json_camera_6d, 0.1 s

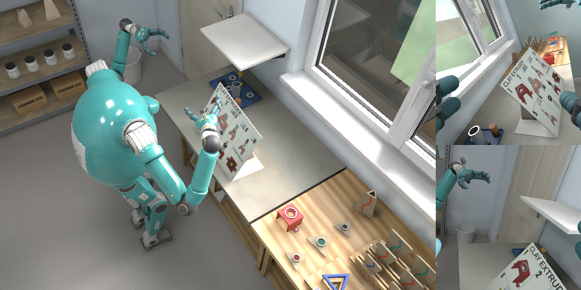R -64 -172 1709, -17 -72 67, 94 -33 -10, 126, tips 0 -75 146, 12 74 147, -12 74 147. L -295 -512 2039, 80 51 -31, -57 81 -14, 96, tips 0 59 146, 12 -55 147, -12 -55 147. Base. Camera 1665, 1 -63 -78
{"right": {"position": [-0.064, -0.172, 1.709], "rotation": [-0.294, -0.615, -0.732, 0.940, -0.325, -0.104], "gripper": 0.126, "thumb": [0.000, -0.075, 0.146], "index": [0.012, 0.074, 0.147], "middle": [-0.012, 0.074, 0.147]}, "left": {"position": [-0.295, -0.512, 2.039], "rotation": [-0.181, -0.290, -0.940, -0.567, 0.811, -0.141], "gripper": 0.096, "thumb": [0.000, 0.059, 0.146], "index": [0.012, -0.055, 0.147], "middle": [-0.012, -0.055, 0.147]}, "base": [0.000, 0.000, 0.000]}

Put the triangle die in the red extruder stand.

{"right": {"position": [-0.064, -0.172, 1.709], "rotation": [-0.294, -0.615, -0.732, 0.940, -0.325, -0.104], "gripper": 0.126, "thumb": [0.000, -0.075, 0.146], "index": [0.012, 0.074, 0.147], "middle": [-0.012, 0.074, 0.147]}, "left": {"position": [-0.295, -0.512, 2.039], "rotation": [-0.181, -0.290, -0.940, -0.567, 0.811, -0.141], "gripper": 0.082, "thumb": [0.000, 0.053, 0.146], "index": [0.012, -0.044, 0.147], "middle": [-0.012, -0.044, 0.147]}, "base": [0.002, -0.002, -0.003]}
